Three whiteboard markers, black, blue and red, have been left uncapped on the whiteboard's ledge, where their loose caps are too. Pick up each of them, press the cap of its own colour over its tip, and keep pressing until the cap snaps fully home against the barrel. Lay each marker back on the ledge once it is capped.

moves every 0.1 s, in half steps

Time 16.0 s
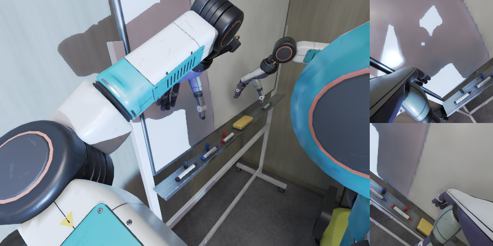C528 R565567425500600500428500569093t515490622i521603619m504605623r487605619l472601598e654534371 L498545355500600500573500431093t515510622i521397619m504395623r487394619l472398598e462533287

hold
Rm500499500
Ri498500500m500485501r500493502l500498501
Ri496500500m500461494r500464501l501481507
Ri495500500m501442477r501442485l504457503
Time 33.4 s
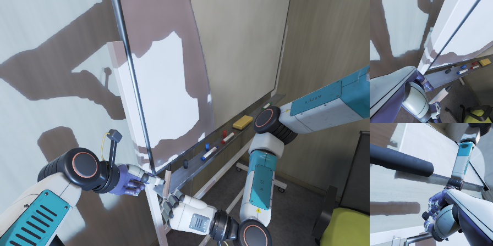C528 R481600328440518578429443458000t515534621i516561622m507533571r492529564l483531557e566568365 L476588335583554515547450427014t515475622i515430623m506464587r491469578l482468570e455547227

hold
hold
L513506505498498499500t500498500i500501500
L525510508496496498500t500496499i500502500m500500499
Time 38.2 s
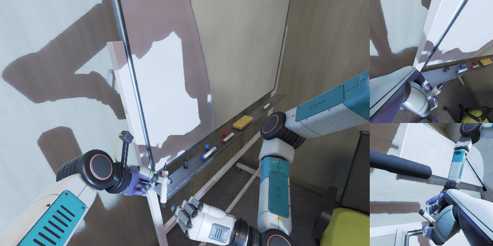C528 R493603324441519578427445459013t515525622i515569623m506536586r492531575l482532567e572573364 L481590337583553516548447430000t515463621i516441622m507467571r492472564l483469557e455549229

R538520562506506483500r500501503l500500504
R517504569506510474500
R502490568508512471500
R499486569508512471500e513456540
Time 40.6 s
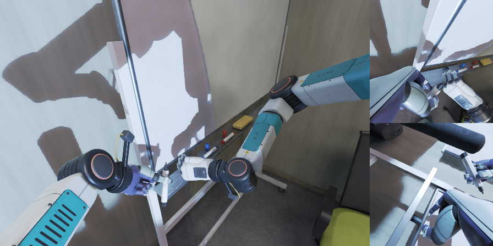C528 R495605370473531591404500472013t515525622i515570623m506536587r492532578l481532570e584551384 L481590337583553516548447430000t515463621i516441621m507467570r492472564l483469557e455549229

R500508509
R497516519t500501501i500498500 Lt504484494i502514496
R495520524t500502501
R494520521t500502500
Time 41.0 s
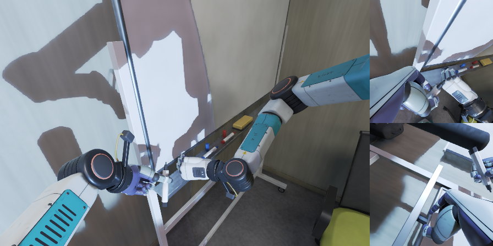C528 R494608373473531591404500472012t515525622i515569623m506536587r492532578l481532570e585551384 L481590338583553516548447430000t516463621i516441622m507467570r492472564l483469557e455549229

R496516521
R495510518
R497504510
R501502503
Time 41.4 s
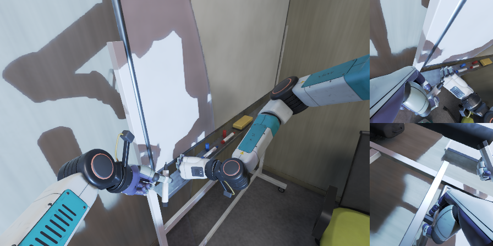C528 R493611377473531591404500472010t515527622i515568623m506536587r492532578l481532570e585552384 L481590338583553516548447430000t516463622i516441622m507467570r492472564l483469557e455549229

hold
Rt500503500i500495499
R500498500t500504500i500494499
Rt500504500
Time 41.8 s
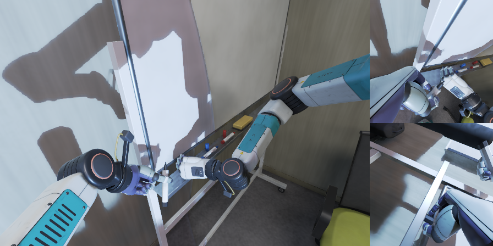C528 R493611377474531591404500472005t515530622i516563622m506536587r492532578l481532570e585552384 L481590338583553516548447430000t516463622i516441622m507467570r492472564l483469557e455549229

Rt500504500i500500501
R501498498t500504500
Rt500504500i500501500
Rt500504500i500497500 L498500499
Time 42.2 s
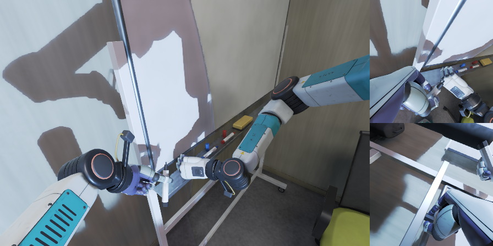C528 R494611377473531591404500472001t515534622i516564622m506536587r492532578l481532570e585552384 L481590338583553516548447430000t516463622i516441622m507467570r492472564l483469557e455549229

Rt500504500
Rt500501499i500503500 Lt501484493
Rt501507497i501496499m500500498r500499499l501500499
Rt502513494i502489497m500498496r500499496l502499496
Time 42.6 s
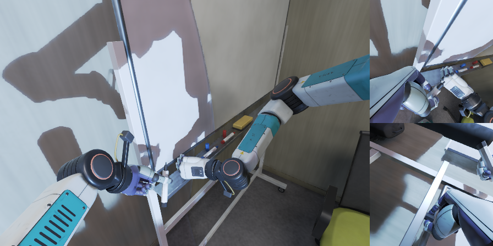C528 R493611377473531591404500472000t516536621i516564622m506536586r492531577l482532569e585552384 L481590337583553517548447430000t515463622i516441622m507467570r492472564l483469557e455549229

Rt501515494i502483496m500498496
Ri502484496m500498496r500499496l502499496
Rm501498496r500499496l501499496
Rt502514495i503483496m501499496r500499496
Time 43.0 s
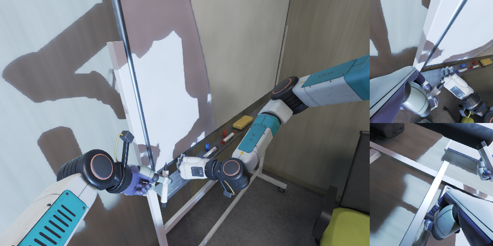C528 R493611377473531591404500472000t515537621i516563622m507533581r492530573l483530564e585552384 L481590337583553517548447430000t515463621i516441622m507467570r492472564l483469557e455549229

Rm500499496r500499496l501500496
Rt502515494m500499496r500499496l501500496
R504500500t502517494i502486496m500499496r500499496
Rt502517493m500499496r500499496l500500497 L504500502
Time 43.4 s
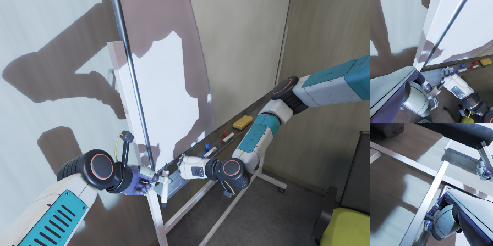C528 R494611377473531591404500472000t515536622i517562622m507532576r492529568l484530559e585552384 L481590337583553517548447430000t515463621i516441622m507467570r492472564l483469557e455549229

Rm500499496r500499496
hold
Rm500500497r499500497l500501499
R501496498
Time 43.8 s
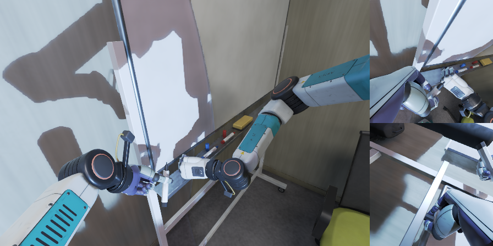C528 R494611377473531591404500472000t515536621i517562622m507532572r492528566l483530557e585552384 L482590338583553516548447430000t515463621i516441622m507467570r492472564l483469557e455549229

R503480495
R504460488497500501500m500501498r500500498e499480511 L501498498
R503438477493502501500 L501498498
R499422470488504501500
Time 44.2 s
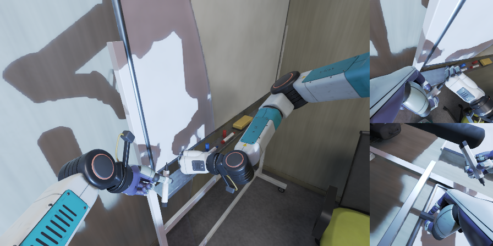C528 R494601373474534590404498473000t515536621i517561622m507533570r492528564l483531557e586548386 L482590337583553516548447430000t515463621i516441622m507467570r492472564l483469557e455549229

R491420469479506501500
R485424468472508502500e484468510
R480428468468508502500e479468507
R478432469466508501500e478472504
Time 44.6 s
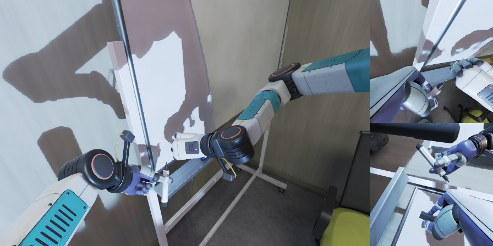C528 R491585366478553582402492479000t515536621i517561622m507533570r492528564l483531556e583542388 L482590337583553516548447430000t515463621i516441622m507467570r492472564l483469557e455549229

R480432470465508503500e477474502
R480432470467508503500e476472504
R479434471468508502500t504517493i501486496
R480438470468510502500
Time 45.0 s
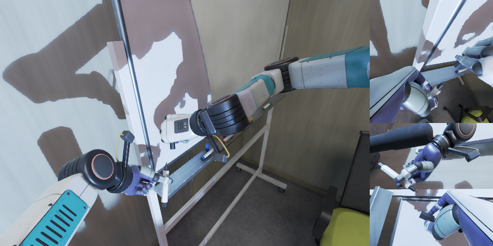C528 R486571359482572567402486489000t515536621i516562622m507533570r492528564l483531556e578536389 L481590337583553517548447430000t515463621i516441622m507467570r492472564l483469557e455549229

R482454464470508503500
R485476463477506502500
R490502470487504500500
R496520478
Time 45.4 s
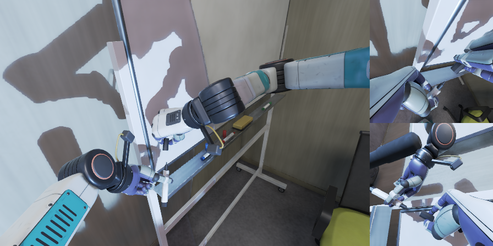C528 R483569352484581557401484495000t516536621i516562622m507533570r492528564l483531556e572536387 L481590338583553516548447430000t515463621i516441622m507467570r492472564l483469557e455549229

R497516487 Lt503484493
R500504496t501516494
hold
R501500498
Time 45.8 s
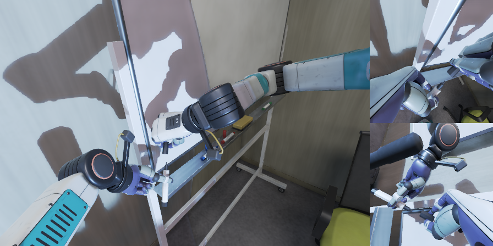C528 R483570351484581557401484495000t516537621i516562622m507533570r492528564l483531556e571537386 L482590338583553516548447430000t516463621i516441622m507467570r492472564l483469557e455549229

hold
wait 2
R498498499 L499500497
hold
hold
